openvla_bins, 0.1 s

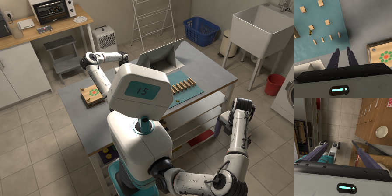R 363 213 1022, 4 70 72, 50 60 -62, 128. L -154 -99 1701, 3 69 72, -92 30 -25, 30. Base. Camera 2132, -4 -70 -72

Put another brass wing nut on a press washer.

128 128 128 128 128 128 255 150 130 127 128 135 135 61 128 128 128
